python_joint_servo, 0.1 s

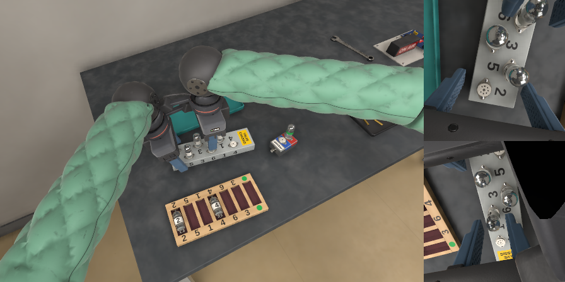R joints 90 -17 -90 43 90 -90 -31, 874 365 874, 0 0 -100, 100 1 0, 30. L joints 97 54 -105 80 109 -75 -70, 889 447 827, -1 -26 -97, -100 2 0, 76. Torso joints 539. Camera 508 445 1396, 56 -13 -82, -29 -96 -5
right.servo_j([1.576, -0.289, -1.564, 0.753, 1.563, -1.572, -0.535])
right.gripper.move(0.030)
left.servo_j([1.686, 0.951, -1.841, 1.388, 1.911, -1.305, -1.222])
left.gripper.move(0.076)
torso.move(0.539)

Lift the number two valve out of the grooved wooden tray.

right.servo_j([1.599, -0.275, -1.533, 0.776, 1.567, -1.588, -0.542])
left.servo_j([1.721, 0.970, -1.827, 1.415, 1.904, -1.347, -1.138])
